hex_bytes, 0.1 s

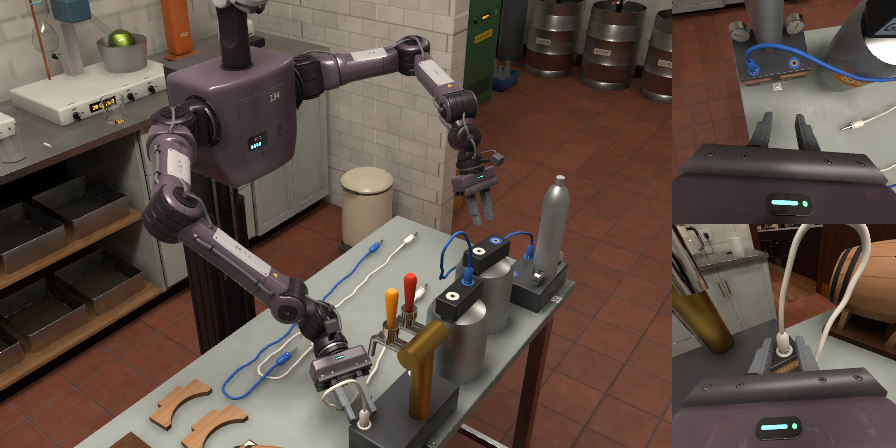R 27 960 892, 39 34 -86, -91 0 -41, 32. L 351 889 1460, 24 90 -35, -81 -1 -59, 32. Base. Camera 1041, -1 52 85, 100 2 0

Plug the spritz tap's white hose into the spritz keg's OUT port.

7FC80280A800800800B4B80E93487679F783921B49800800800
